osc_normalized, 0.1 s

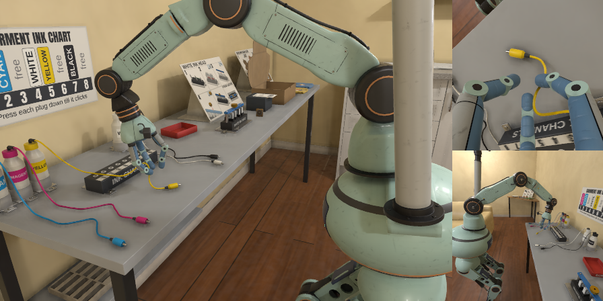R 517 101 65, -27 -14 -95, 84 45 -30, 24, tips 0 -20 147, 17 10 146, -17 10 147. Base. Camera -29 779 431, 40 -84 -36, -91 -42 -2

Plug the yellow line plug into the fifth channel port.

[0.000, 0.004, -0.009, -0.003, 0.014, -0.006, 0.66, 0.000, 0.000, 0.000, 0.000, 0.000, 0.000, 0.000, 0.000, 0.000, 0.000, 0.000, 0.000]
